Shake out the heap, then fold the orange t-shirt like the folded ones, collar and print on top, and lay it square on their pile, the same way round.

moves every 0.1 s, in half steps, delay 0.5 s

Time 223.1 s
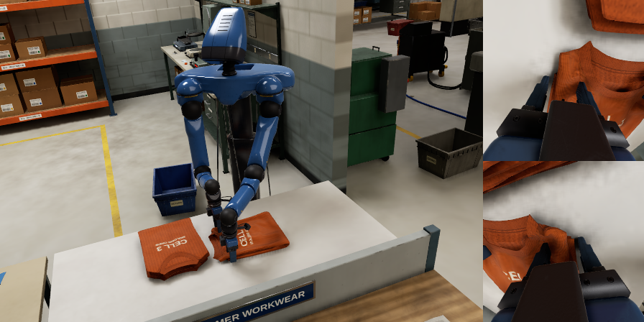C526 R445799673506599485467516593056e421760756 L462800620497599510474490596056e495731687

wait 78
R500504500 L500506500
R500508500500500500492 L500510500500500500492
R500508500
hold
hold
R500506500500500500500
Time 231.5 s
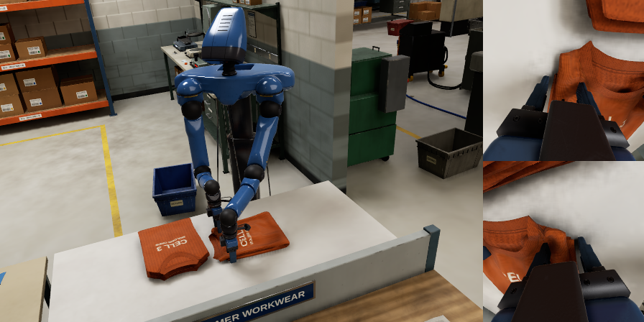C526 R445800673506599486467516593056e421760756 L462800620496599510474490596056e495731687

hold
hold
R500504500502500499490 L501508497498500501490
R500504500502500499490 L502508499498500501490
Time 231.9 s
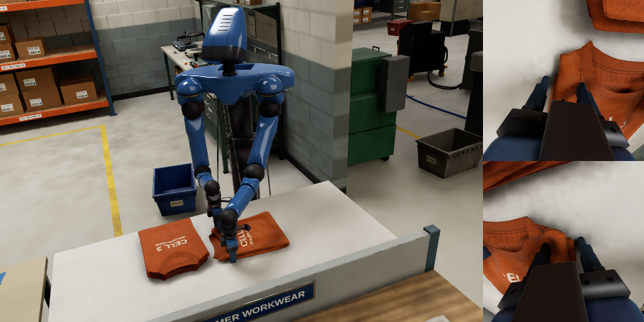C526 R445800673506599485467516593054e421760756 L462800620496599510474489596051e495730686

hold
hold
R500504500501500502492 L501508497499500498492
L502508499
